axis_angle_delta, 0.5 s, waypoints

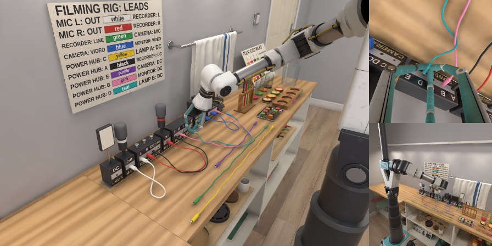R 609 -274 42, 34 0 -94, 1 100 1, 3, tips 0 -16 198, 5 2 199, -3 1 199. Base. Camera 48 555 600, 52 -72 -46, -81 -59 0

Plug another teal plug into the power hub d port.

position: 0.2 0.0 0.3; rotation: -0.25 -0.96 -0.14 0.2; gripper: 1.1; thumb: 0.0 0.4 -0.2; index: -1.0 -0.4 -0.4; middle: 0.9 -0.5 -0.4
base: 0.0 0.0 0.0
